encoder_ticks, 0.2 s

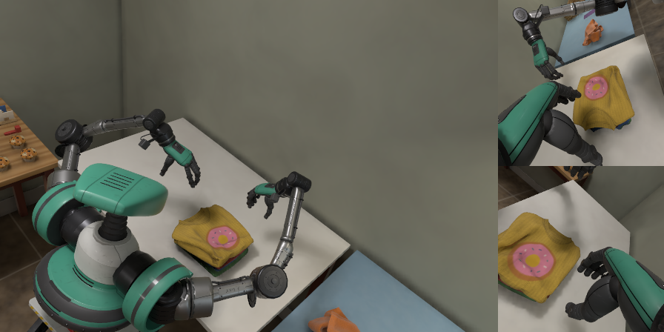R joints 102 40 -55 71 109 -99 -49, 578 -180 209, -4 0 -100, 4 100 0, 56, tips 15 11 124, 21 81 125, 4 83 125, -12 84 122, -28 86 110. L joints 124 52 -69 114 117 -79 1, 419 71 283, 0 -1 -100, -35 93 -1, 96, tips 15 13 123, 21 -104 125, 4 -106 126, -12 -107 122, -28 -103 103. Torso joints 141. Base. Camera -354 -625 1197, 69 39 -61, 60 -78 18
3206,2501,1420,2860,3285,917,1495,56,15,11,124,21,81,125,4,83,125,-12,84,122,-28,86,110,3456,2644,1261,3340,3377,1147,2055,96,15,13,123,21,-104,125,4,-106,126,-12,-107,122,-28,-103,103,141,0,0,2048

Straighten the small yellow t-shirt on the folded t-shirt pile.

3199,2449,1395,2812,3273,943,1466,57,15,11,125,21,82,125,4,83,125,-12,84,122,-28,85,109,3454,2645,1260,3340,3376,1148,2053,96,15,12,123,21,-105,125,4,-106,125,-12,-107,122,-28,-105,102,142,0,0,2048
